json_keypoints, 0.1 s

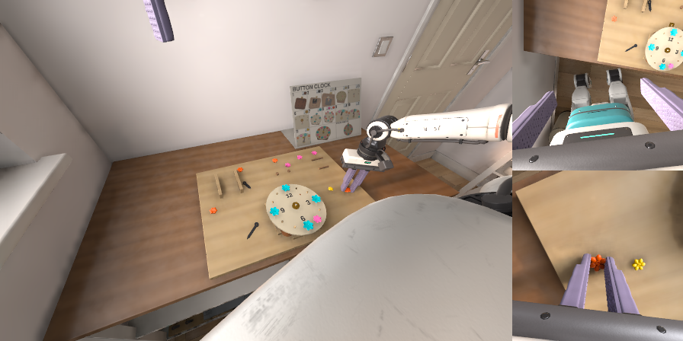R 263 -588 35, 0 0 -100, 73 69 0, 22. L 340 -30 531, 0 0 -100, 0 -100 0, 128. Base. Camera 136 -49 542, 57 -43 -70, -60 -80 0
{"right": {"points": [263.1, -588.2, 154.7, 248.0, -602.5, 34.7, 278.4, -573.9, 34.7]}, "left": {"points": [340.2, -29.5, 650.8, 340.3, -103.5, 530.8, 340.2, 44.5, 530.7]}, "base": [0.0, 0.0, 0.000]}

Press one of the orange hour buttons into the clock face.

{"right": {"points": [262.8, -586.7, 161.7, 250.6, -598.4, 41.7, 275.3, -575.2, 41.7]}, "base": [-0.2, 0.0, 0.000]}
